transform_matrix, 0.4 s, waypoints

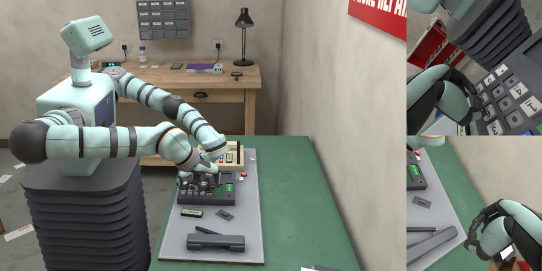R 496 -360 215, 0 0 -100, 91 42 0, 0, tips 15 33 90, 17 42 91, 6 37 57. L 405 -122 54, 0 0 -100, 99 11 0, 1, tips 15 -28 91, 15 -48 92, 5 -36 62. Base. Camera 578 -1141 756, -10 90 -43, 99 10 -3
right matrix: -0.420 0.907 -0.001 0.496 0.907 0.420 0.002 -0.360 0.002 0.000 -1.000 0.215; gripper: 0.000; thumb: 0.015 0.033 0.090; index: 0.017 0.042 0.091; middle: 0.006 0.037 0.057
left matrix: -0.109 0.994 -0.002 0.405 0.994 0.109 0.002 -0.122 0.003 -0.002 -1.000 0.054; gripper: 0.001; thumb: 0.015 -0.028 0.091; index: 0.015 -0.048 0.092; middle: 0.005 -0.036 0.062
base: 0.000 0.000 0.000

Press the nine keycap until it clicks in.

right matrix: -0.420 0.907 -0.001 0.495 0.907 0.420 0.002 -0.360 0.002 0.000 -1.000 0.215; thumb: 0.015 0.034 0.089; index: 0.017 0.041 0.090; middle: 0.006 0.036 0.056
left matrix: -0.108 0.994 -0.002 0.405 0.994 0.108 0.003 -0.122 0.003 -0.002 -1.000 0.040; gripper: 0.000; thumb: 0.015 -0.033 0.091; index: 0.016 -0.043 0.092; middle: 0.005 -0.037 0.062
